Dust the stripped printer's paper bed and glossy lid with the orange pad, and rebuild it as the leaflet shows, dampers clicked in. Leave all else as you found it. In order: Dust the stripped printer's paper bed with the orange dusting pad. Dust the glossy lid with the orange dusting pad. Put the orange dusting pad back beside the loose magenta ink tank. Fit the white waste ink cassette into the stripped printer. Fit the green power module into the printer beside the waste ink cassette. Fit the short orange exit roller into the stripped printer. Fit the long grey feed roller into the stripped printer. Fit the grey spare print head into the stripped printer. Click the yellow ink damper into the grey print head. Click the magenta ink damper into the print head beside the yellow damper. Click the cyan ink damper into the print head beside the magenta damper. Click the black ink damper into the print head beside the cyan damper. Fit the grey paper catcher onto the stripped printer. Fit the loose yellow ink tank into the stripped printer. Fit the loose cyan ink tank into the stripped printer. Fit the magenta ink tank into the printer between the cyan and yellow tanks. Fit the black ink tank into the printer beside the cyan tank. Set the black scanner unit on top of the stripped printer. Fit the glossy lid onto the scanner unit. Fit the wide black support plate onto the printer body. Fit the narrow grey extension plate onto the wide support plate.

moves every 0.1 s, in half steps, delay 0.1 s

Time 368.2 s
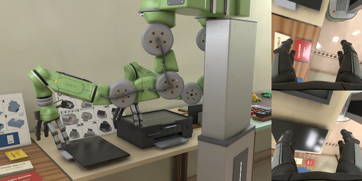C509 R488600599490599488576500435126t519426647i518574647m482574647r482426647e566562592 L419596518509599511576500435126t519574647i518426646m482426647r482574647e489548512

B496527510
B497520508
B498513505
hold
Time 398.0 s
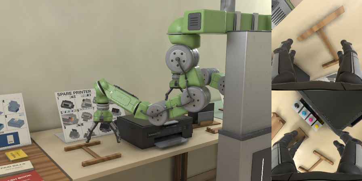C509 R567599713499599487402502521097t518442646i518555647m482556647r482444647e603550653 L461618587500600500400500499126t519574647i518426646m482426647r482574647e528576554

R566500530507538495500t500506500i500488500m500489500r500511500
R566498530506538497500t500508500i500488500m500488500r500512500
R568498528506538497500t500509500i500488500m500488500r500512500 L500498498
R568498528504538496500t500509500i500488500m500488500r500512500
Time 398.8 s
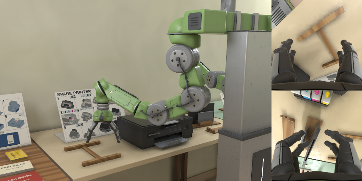C509 R593599725499600495427503569048t518462646i518526647m482528647r482473647e615555656 L461618587500600500400500499126t519574647i518426646m482426647r482574647e528576554

R562498526506536499500t500512500i500497500m500496500r500504500
R556500523506532499500t500501500i500496499m500496499r500504499
R546498520504526500500t500505499i500488497m500488497r500513497
R531498513502518500500t500504500i500499500m500499500r500501500
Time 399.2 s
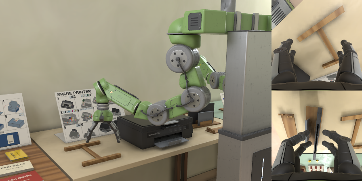C509 R604599730500600499444501583034t518473647i518523647m482523647r482477647e619555658 L461618587500600500400500499126t519574647i518426646m482426647r482574647e528576554

R520498506502512498500t500507499i500494499m500494499r500506499
R510500501502506498500t500502500i500505501m500505501r500495501
R506498501
R502498498500502500500t500499501i500505501m500505501
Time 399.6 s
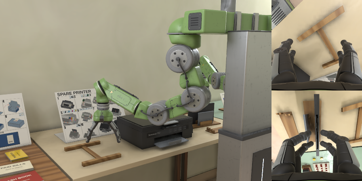C509 R609599733500600500453500588023t518478646i518518646m482517646r482482646e620556659 L461618587500600500400500499126t519574647i518426646m482426647r482574647e528576554

R502498498
hold
hold
hold
R500510498
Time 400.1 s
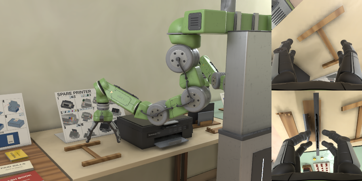C509 R609599733500600500453500589029t518477647i518522646m482522646r482478646e621556659 L461618587500600500400500499126t519574647i518426646m482426647r482574647e528576554

R498526498
R498546498
R498556498502498500500
R500550498
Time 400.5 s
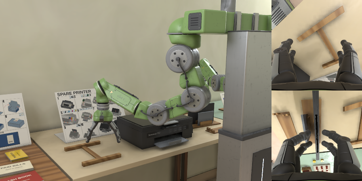C509 R609607733500600500453500588029t518477647i518522646m482522646r482478646e620561659 L461618587500600500400500499126t519574647i518426646m482426647r482574647e528576554

R500534498
R500516498
R500508498
hold
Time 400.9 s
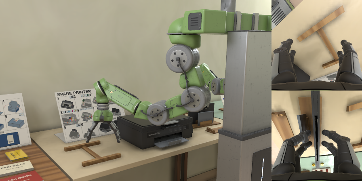C509 R609612733500600500453500588029t518477647i518522646m482522646r482478646e621564658 L461618587500600500400500499126t519574647i518426646m482426647r482574647e528576554

hold
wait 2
Rt500503500i500498500m500498500r500502500
Rt500505500i500495500m500495500r500504500
Rt500506500
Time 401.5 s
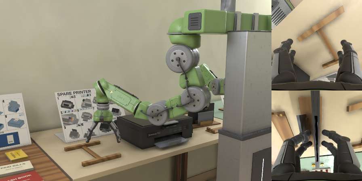C509 R609613733500600500453500588025t518480647i518521646m482520646r482480646e621564658 L461618587500600500400500499126t519574647i518426646m482426647r482574647e528576554

Rt500505500i500495500m500495500r500504500
Rt500505500i500495500m500495500r500504500
Rt500505500i500495500m500495500r500504500
Rt500505500i500495500m500495500r500504500
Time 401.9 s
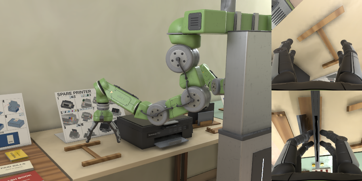C509 R609613733500600500453500588012t518487647i518515647m482514647r482484646e621564658 L461618587500600500400500499126t519574647i518426646m482426647r482574647e528576554

Ri500495500m500495500r500504500
Rt500500499i500500499m500500499r500504501
Rt500503499i500498499m500497499r500501500
Rt500515493i500480491m500480491r500518492
Rt500527486i500464479m500464479r500533479
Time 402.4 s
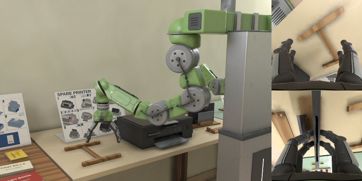C509 R609613733500600500453500588010t518488647i518514647m482513647r482487647e621564658 L461618587500600500400500499126t519574647i518426646m482426647r482574647e528576554

R500496498t500533479i500456468m500456468r500542469
R500486498i500457469m500458469r500541470
R502476498
R502462496500502502500r500540471
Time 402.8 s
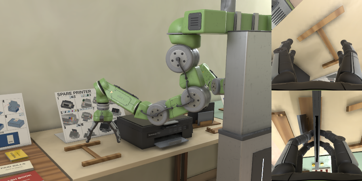C509 R609611733500600500453500588006t519490646i518512646m482511646r482489645e621563658 L461618587500600500400500499126t519574647i518426646m482426647r482574647e528576554

R502454496
R500460498
R500472498
R500484498
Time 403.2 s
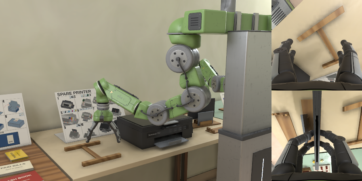C509 R609604733499600500453499588006t519490646i518512646m482511646r482489645e621560659 L461618587500600500400500499126t519574647i518426646m482426647r482574647e528576554

R500490498
R502494498
hold
hold
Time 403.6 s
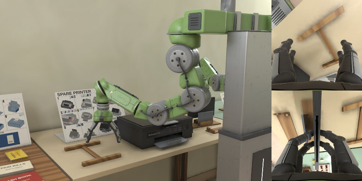C509 R609602733499600500453500588006t519490646i518512646m482511646r482489645e621559659 L461618587500600500400500499126t519574647i518426646m482426647r482574647e528576554

hold
R500484498
R498468498
R490438495
R481418488
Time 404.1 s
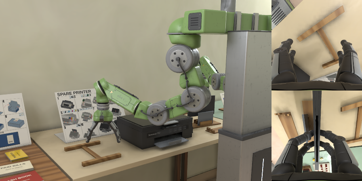C509 R608597733499600500453500588006t519490646i518512646m482511646r482489645e620556659 L461618587500600500400500499126t519574647i518426646m482426647r482574647e528576554

R458408480500498500500
R434416470
R413436464500496498500
R401456459500496498500
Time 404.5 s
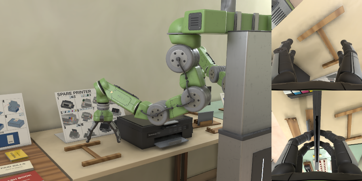C509 R596580728500600501452499588006t519490646i518512646m482511646r482489645e615545658 L461618587500600500400500499126t519574647i518426646m482426647r482574647e528576554

R394478456498496500500
R392488454498494502500
R392496454e454478478 Le498502502
R394498456500496500500e451480481
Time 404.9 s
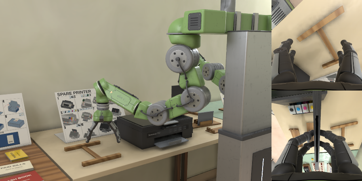C509 R577578721500600500449500586006t519490646i518512646m482511646r482489645e607543655 L461618587500600500400500499126t519574647i518426646m482426647r482574647e528576554

R392498456500496502500e449482483 Le498504502
R394500454500494502500e447494489
R394496454500494502500e445494489
R394498456e440498493 Le498494500
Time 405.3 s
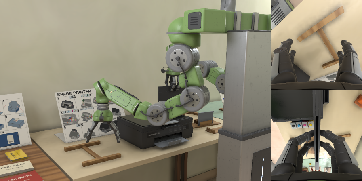C509 R555578712500600500446500584006t519490646i518512646m482511646r482489645e597539651 L461618587500600500400500499126t519574647i518426646m482426647r482574647e528577554

R394496456502496500500e438496496
R394498456502494502500e436492492
R394500454500494502500e436492492
R394502456500496502500
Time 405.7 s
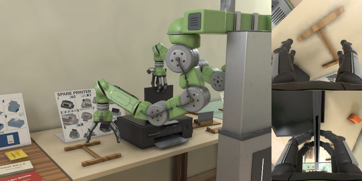C509 R532578703500600500444500583006t519490646i518512646m482511646r482489645e585538649 L461618587500600500400500499126t519574647i518426646m482426647r482574647e528577554

R397510458500496502500
R403518461500496502500
R421530467502496502500
R442538475
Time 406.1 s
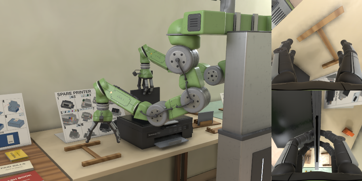C509 R509582694501600500441501581006t519490646i518512646m482511646r482489645e568536648 L461618587500600500400500499126t519574647i518426646m482426647r482574647e528577554

R469538485
R490528495
R504516502500498502500
R506510501
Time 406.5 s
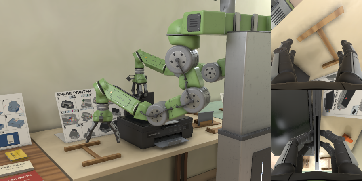C509 R504588692500600500440500580006t519490646i518512646m482511646r482489645e566538647 L461618587500600500400500499126t519574647i518426646m482426647r482574647e528577554

hold
R504500498
hold
hold
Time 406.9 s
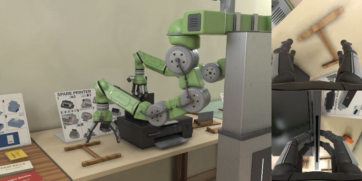C509 R505589692500600500440500580006t519490646i518512646m482511646r482489645e566539647 L461618587500600500400500499126t519574647i518426646m482426647r482574647e528577554

hold
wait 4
R506496499
Rt500531480m500459470r500541470
hold
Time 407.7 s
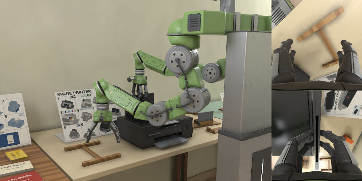C509 R505589693500600500440500580006t519490646i518512646m482511646r482489645e566539647 L461618587500600500400500499126t519574647i518426646m482426647r482574647e528577554

hold
R506504501502502502500
R506510501
R506518499
R504522498
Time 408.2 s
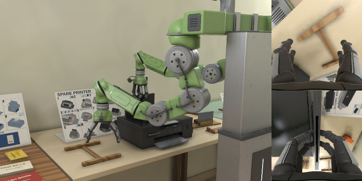C509 R505591693499600501441499581006t519490646i518512646m482511646r482489645e567542647 L461618587500600500400500499126t519574647i518426646m482426647r482574647e528577554

R504530498
R506538501
R510540503
R512538503
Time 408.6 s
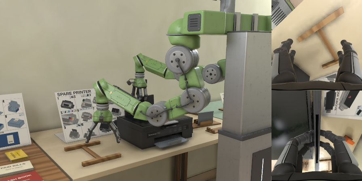C509 R505596692500600501441499580006t519490646i518512646m482511645r482489645e567545646 L461618586500600500400500499126t519574647i518426646m482426647r482574647e528577554

R506512503
R504506498
hold
hold
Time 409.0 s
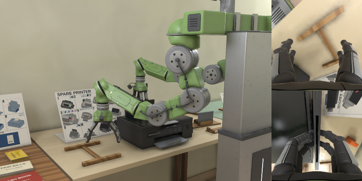C509 R505600693499600500441499581006t519490646i518512646m482511645r482489645e568546646 L461618587500600500400500499126t519574647i518426646m482426647r482574647e528577554

hold
hold
R504498498
Rt500524487i500465479m500467481r500533480
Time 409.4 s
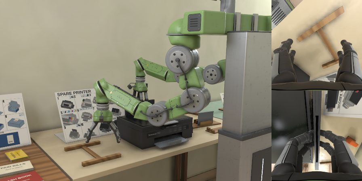C509 R505600693499600500441499581006t519490646i518512646m482511645r482489645e568546647 L461618587500600500400500499126t519574647i518426646m482426647r482574647e528577554

Rt500509496i500487495m500488495r500512495
Rt500499500i500500501m500500501r500500501
R504500498t500499500i500501500m500501500r500499500
Rt500499499i500501499m500501499r500499499
Rt500499499i500501499m500501499r500499499
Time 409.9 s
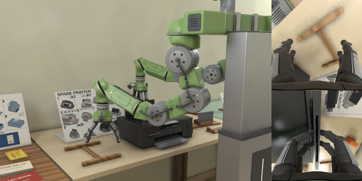C509 R505600693499600501441499581011t519487647i518514647m482513647r482486646e567546646 L461618587500600500400500499126t519574647i518426646m482426647r482574647e528577554

Rt500494500i500505500m500505500r500495500
Rt500490500i500509500m500509500r500490500
Rt500493500i500507500r500492500
Rt500497500m500504500r500496500
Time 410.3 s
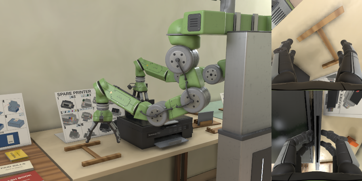C509 R505600693499600501441499581024t519480646i518520646m482519646r482480646e567546646 L461618587500600500400500499126t519574647i518426646m482426647r482574647e528577554

Rr500499501
hold
hold
hold
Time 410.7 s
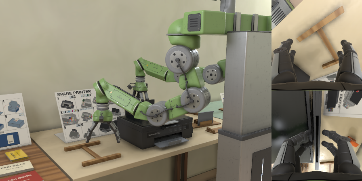C509 R505600693499600501441499581028t519478646i518522646m482522646r482477646e567546646 L461618587500600500400500499126t519574647i518426646m482426647r482574647e528577554

R504486498t500499500m500501500
R504470498
R504454498
R504448498
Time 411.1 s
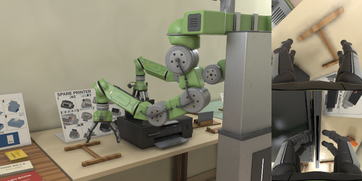C509 R505598693499600501441499580029t519478646i518522646m482522646r482478647e567545646 L461618587500600500400500499126t519574647i518426646m482426647r482574647e528577554

R504454498
R510468501
R533476507
R559478513500502500500
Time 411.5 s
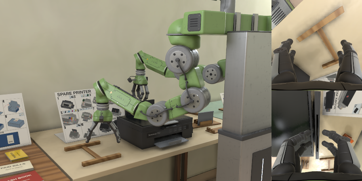C509 R506589693499600501441499580029t519478646i518523646m482523646r482478647e567541647 L461618587500600500400500499126t519574647i518426646m482426647r482574647e528577554

R586486522500504500500
R606494528498504500500
R616500529498504500500e568518502 Le498502502
R616500531498506498500
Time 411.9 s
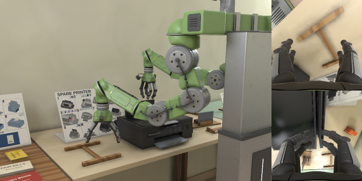C509 R523586698498600501442499582029t519478646i518523646m482523646r482478647e581547647 L461618587500600500400500499126t519574647i518426646m482426647r482574647e528577554

R614500531
R614502531500504498500
R616500531500504498500
R616500531500506498500
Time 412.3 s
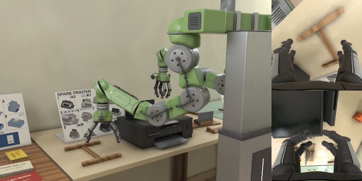C509 R543586703498600501445499583029t519478646i518523646m482523646r482478647e591549647 L461618587500600500400500499126t519574647i518426646m482426647r482574647e527577554

R616500531
R616500531498504498500e532504503 Le502492500
R614500529498504498500
R614500531500506498500
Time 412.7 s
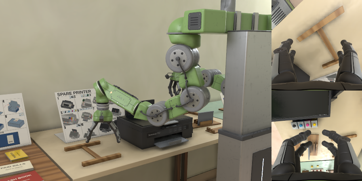C509 R566586709499600500447499585029t519478646i518523646m482523646r482478647e603551646 L461618587500600500400500499126t519574647i518426646m482426647r482574647e528577554

R614502529
R612498528500504498500
R612500528500504500500
R610500530500506500500
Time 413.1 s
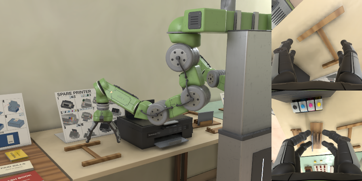C509 R592586716499600500450499587029t519478646i518523646m482523646r482478647e616551647 L461618587500600500400500499126t519574647i518426646m482426647r482574647e528576554

R604504528
R592514525500504498500
R565538516
R537562507500502498500
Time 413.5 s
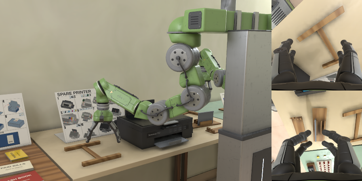C509 R612589722499600500453499588029t519478646i518523646m482523646r482478647e623553650 L461618587500600500400500499126t519574647i518426646m482426647r482574647e528576554

R516574501
R506570499
R500552498
R500534498
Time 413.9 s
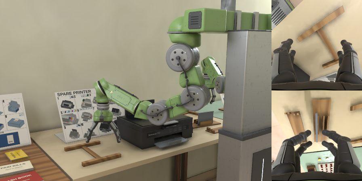C509 R615603723500600500454500589029t519478646i518523646m482523646r482478647e624564649 L461618587500600500400500499126t519574647i518426646m482426647r482574647e528576554

R500516498
R500508498
hold
hold
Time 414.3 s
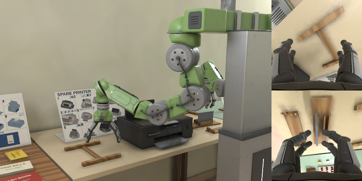C509 R615607723500600500454500589029t519478646i518523646m482523646r482478647e624566649 L461618587500600500400500499126t519574647i518426646m482426647r482574647e528576554

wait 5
R498500496
hold
hold
hold
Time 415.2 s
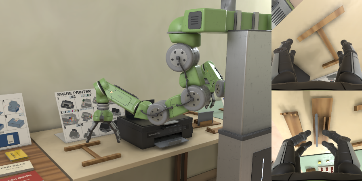C509 R615607723500600500454500589029t519478646i518523646m482523646r482478647e624566649 L461618587500600500400500499126t519574647i518426646m482426647r482574647e528576554

R500510498r500501500
R498526498502500500500t500508498i500488497m500488497r500513496
R498546496504502502500t500501500i500499500m500499500r500502500
R498554496504502502500t500506499i500491498m500492498r500509498
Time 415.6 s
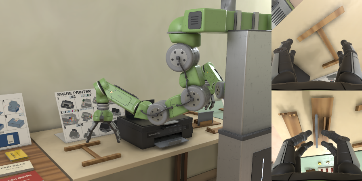C509 R614610723500600501454499589020t519481645i518517645m482518645r482484645e624567648 L461618587500600500400500499126t519574647i518426646m482426647r482574647e528576554

R500548496t500498502i500503502m500503502r500496502
R500532498502500500500r500496501
R500518498t500497501
R500510498t500499500i500502500
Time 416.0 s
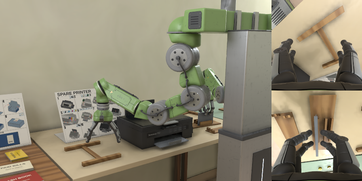C509 R614620722499600502454498589023t519480647i518519647m482519647r482481646e624574646 L461618587500600500400500499126t519574647i518426646m482426647r482574647e528576554

hold
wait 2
Rt500505500i500495500m500495500r500504500
hold
Rt500505500m500494500r500504500
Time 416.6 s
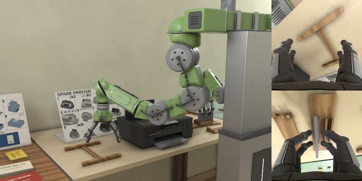C509 R614620722499600502454497589019t519482647i518518647m482517647r482482646e624574646 L461618587500600500400500499126t519574647i518426646m482426647r482574647e528576554

Rt500505500i500495500m500494500r500505500
Rt500505500i500495500m500494500
Rt500505500i500495500m500494500r500505500
Rt500505500i500495500m500494500r500505500
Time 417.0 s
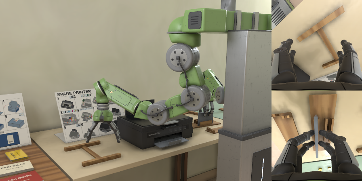C509 R614620722499600502454497589007t519489647i518512647m482511647r482487646e624574646 L461618587500600500400500499126t519574647i518426646m482426647r482574647e528576554

Rt500505500i500495500m500494500r500505500
Rt500501500i500495500m500499499r500505500
Rt500500499i500499500r500502500
Rt500512494i500485492m500482491r500514493
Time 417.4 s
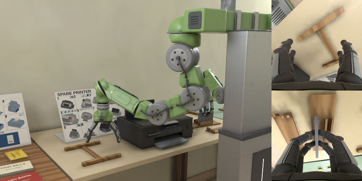C509 R614620722499600502454497589002t519491648i518509647m482509648r482491647e624574646 L461618587500600500400500499126t519574647i518426646m482426647r482574647e528576554

Rt500522488i500472483m500468482r500527483
Rt500529482i500463473m500460472r500536474
Rt500528483i500464474m500462473r500536475
R500492498t500527484
